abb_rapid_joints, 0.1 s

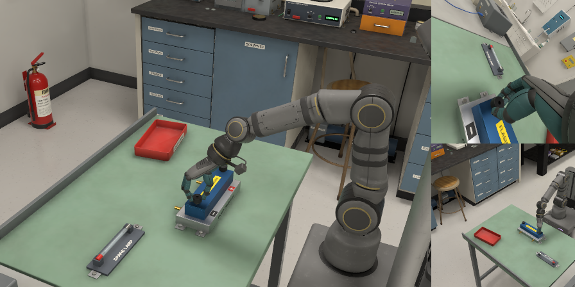R joints 0 -2 4 121 29 31 -48, 456 79 89, -1 -2 -100, 87 49 -2, 17, tips 14 25 104, 18 56 105, 3 52 106. Torso joints 467. Base. Camera 43 1015 842, 32 -80 -50, -92 -40 5
MoveAbsJ [0.1,-2.2,3.5,121.4,29.4,30.9,-47.6], vmax, fine, tool0;
g_MoveTo 16.7;
Set_thumb [13.7,24.9,104.0];
Set_index [17.8,56.2,105.4];
Set_middle [3.3,52.2,105.7];
Set_torso [466.7];
Set_base [0.0,0.0,0.0];

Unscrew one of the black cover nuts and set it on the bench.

MoveAbsJ [3.0,7.9,0.1,109.5,42.6,54.3,-89.3], vmax, fine, tool0;
g_MoveTo 1.7;
Set_thumb [14.3,38.8,99.2];
Set_index [17.3,44.2,101.8];
Set_middle [3.6,46.6,103.3];
Set_base [0.0,-0.1,0.0];
